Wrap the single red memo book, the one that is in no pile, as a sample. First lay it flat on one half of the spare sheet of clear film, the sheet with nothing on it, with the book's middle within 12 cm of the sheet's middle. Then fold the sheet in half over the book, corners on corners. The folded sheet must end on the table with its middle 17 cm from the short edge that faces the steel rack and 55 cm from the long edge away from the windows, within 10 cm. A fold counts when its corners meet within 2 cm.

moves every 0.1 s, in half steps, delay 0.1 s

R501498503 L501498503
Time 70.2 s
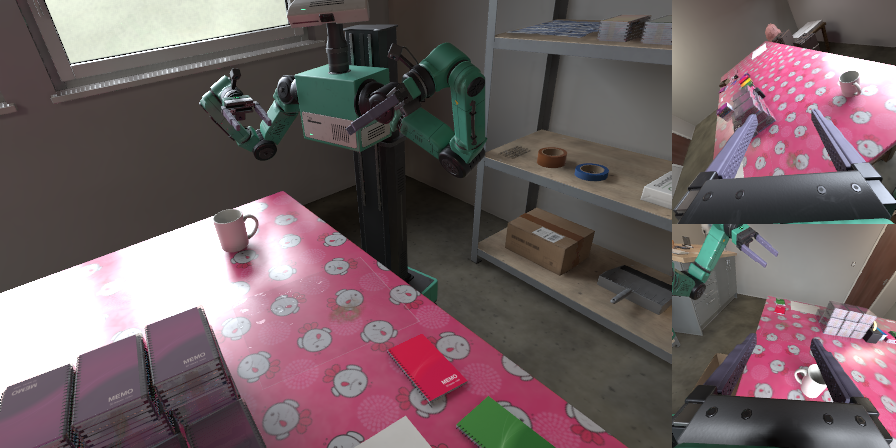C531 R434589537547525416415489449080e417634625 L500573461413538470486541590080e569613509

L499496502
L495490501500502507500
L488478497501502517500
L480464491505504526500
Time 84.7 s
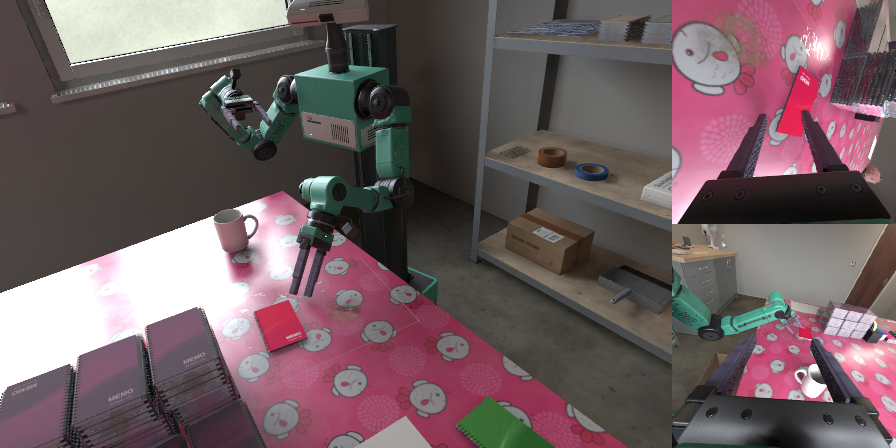C531 R434589537547525416415489449080e417634625 L470652431466570437465429439050e528642520

L597482504475478511500e554526569
L608480501471476513500e550520581
L605484504474478513500
L595490505478480510500
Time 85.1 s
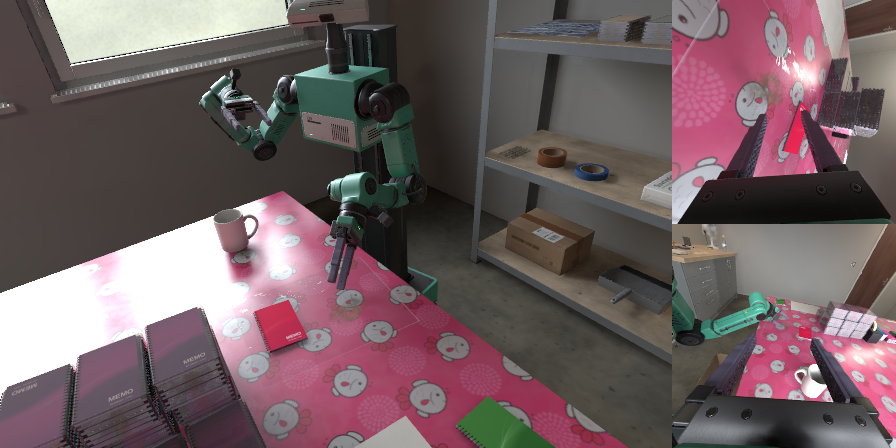C531 R434589537547525416415489449080e417634625 L490649432471555422480417448050e540646536

L572504508485486505500
L548516510492492502500
L525522508
L511522504
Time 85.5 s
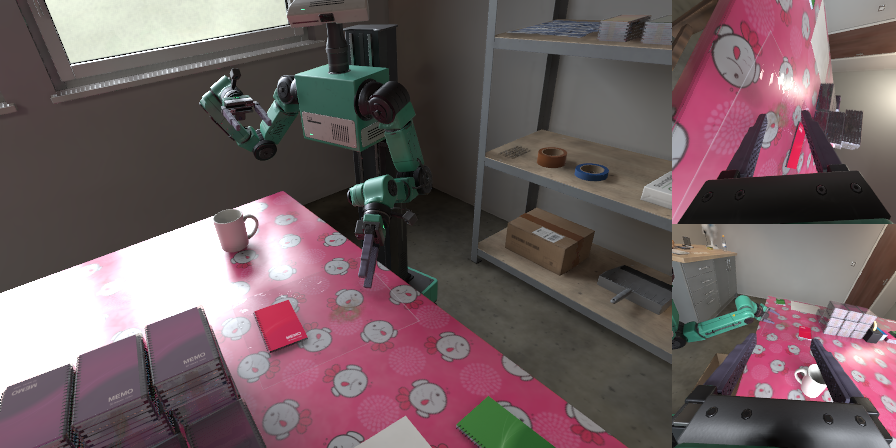C531 R434589537547525416415489449080e417634625 L502652434475549416486413453050e545646547

L507516504
L509510505499500502500
L519510511496500502500
L532510517492500502500
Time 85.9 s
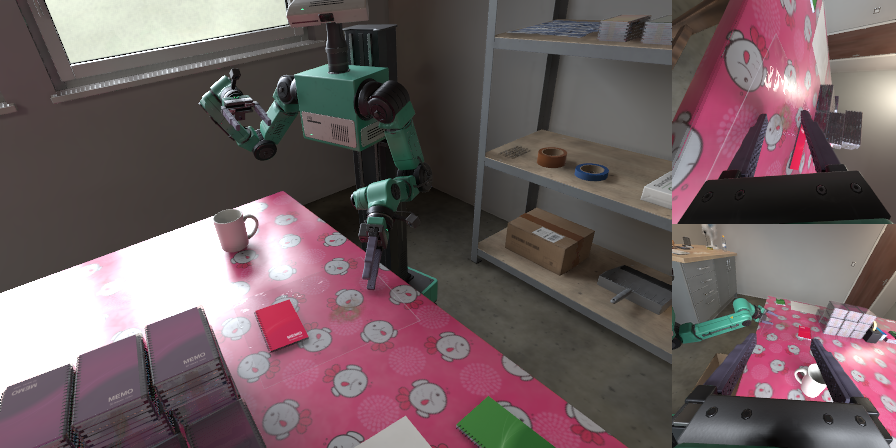C531 R434589538547525416415489449080e417634625 L503652435474545415487411457048e546646550

L541510522489500503500
L546510525489500503500
L547510523490498501500
L547508523492498502500
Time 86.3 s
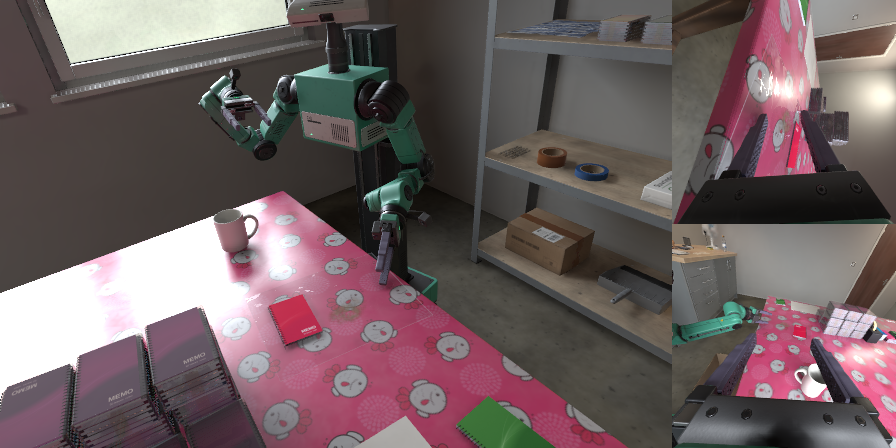C531 R434589538547525416415489449080e417634625 L512652440473534410490406467048e550643562

L539506521494500503500
L529502515495500501500
L520494509
L515482506500498500500
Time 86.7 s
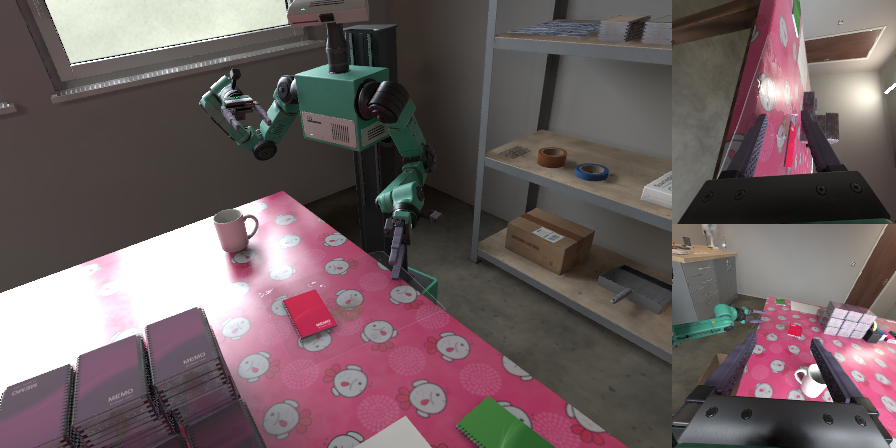C531 R434589538547525416415489449080e417634625 L518651443472529408492404472050e553639568

L523478516494500503500
L539486532486500504500
L553496540481500505500
L558508543477500507500
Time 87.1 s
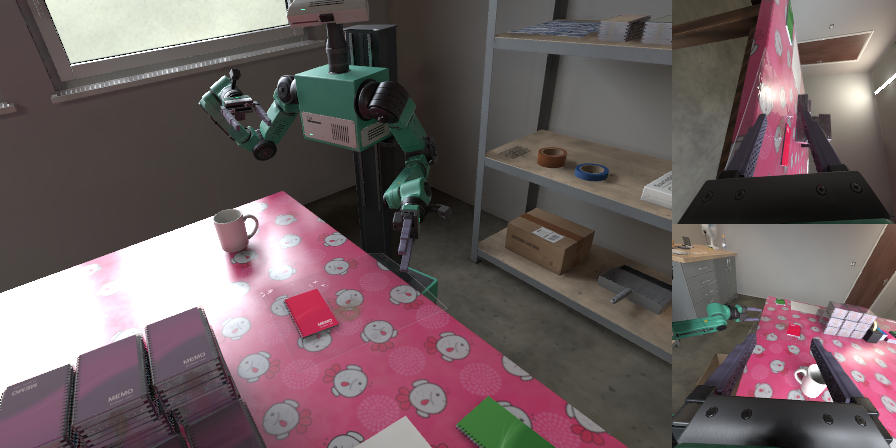C531 R434589537547525416415489449080e417634625 L526648449472520406494402481050e555634577

L549526536480500507500
L529544522484500504500
L510552506488500505500
L498552496491498504500
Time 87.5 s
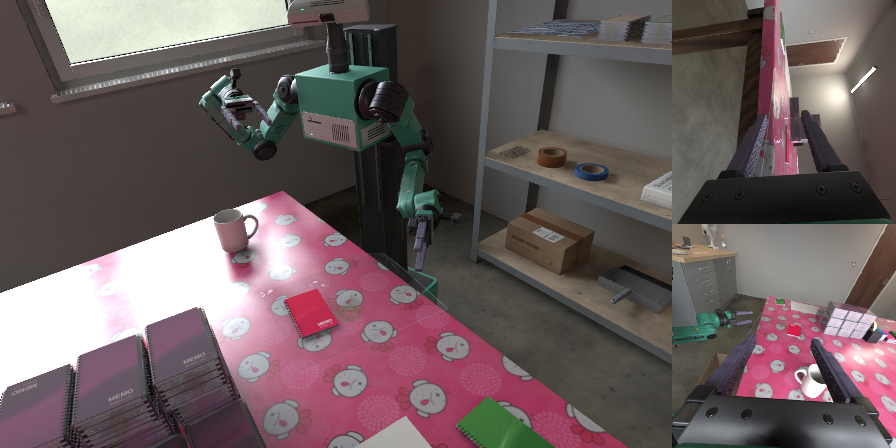C531 R434589538547525416415489449080e417634625 L533657454471507405498400494050e551633582

L488538486
L478518475497500501500
L473502470
L475494471
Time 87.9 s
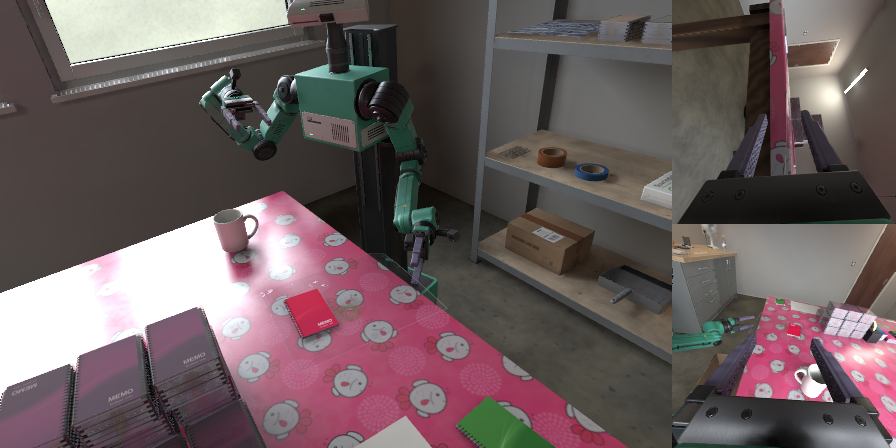C531 R434589537547525416415489449080e417634625 L528662448472503404499400497050e546638576

L481492477
L488492486
L494494494
hold
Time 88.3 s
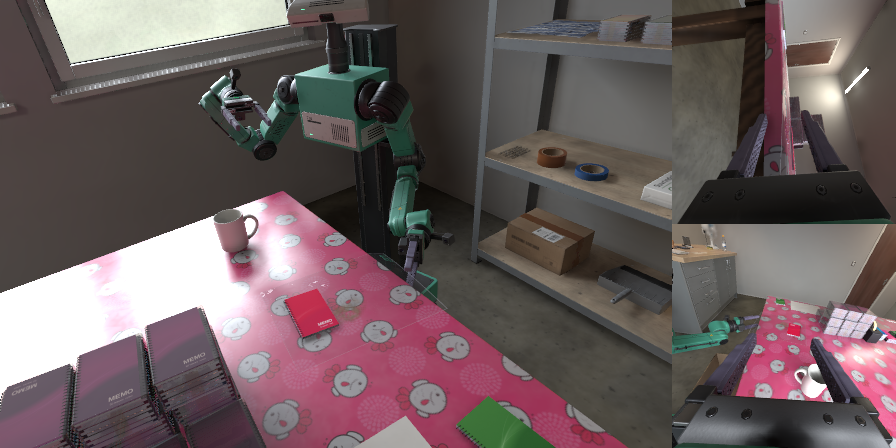C531 R434589537547525416415489449080e417634625 L525660445472504404499400496050e544640574

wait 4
L503500499
L503502499
hold
hold
